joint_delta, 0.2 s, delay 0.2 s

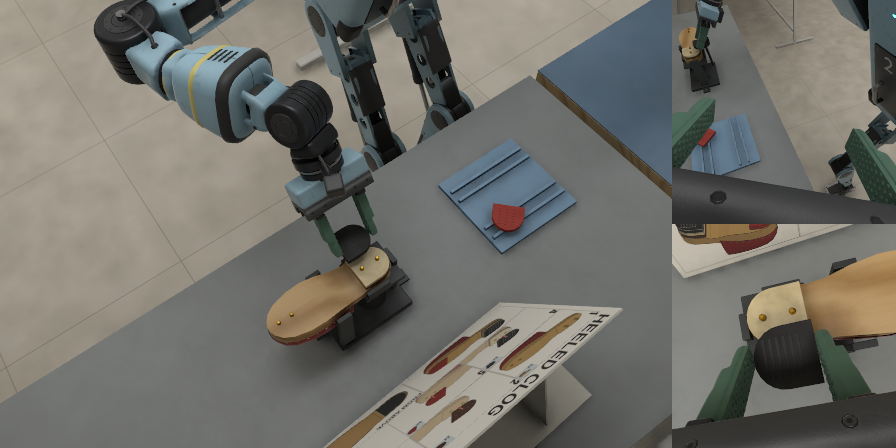R joints -18 87 45 117 -106 67 30, 472 -488 156, 53 -3 -85, -4 -100 1, 52. L joints 87 29 -32 105 -59 88 -50, 404 58 341, -34 -84 -43, -85 47 -25, 110. Torso joints 441. Camera 871 -737 1026, -43 24 -87, 59 80 -7

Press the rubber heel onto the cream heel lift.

R498508497495501494504490
